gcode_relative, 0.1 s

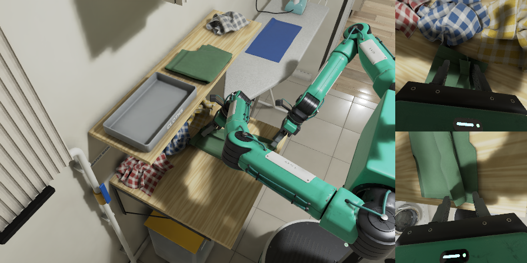R 420 -169 40, 32 42 -85, 13 -91 -40, 47. L 705 -79 38, 52 40 -75, 22 -92 -33, 48. Base. Camera 285 716 1110, 32 -55 -77, -87 -50 -1

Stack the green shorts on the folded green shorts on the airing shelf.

T1 G91 G1 X2.4 Y3.0 Z2.4 A-3.4 B0.1 C-1.3 S70.3
T2 G91 G1 X-3.1 Y1.2 Z2.2 A-2.6 B0.2 C-1.8 S69.9
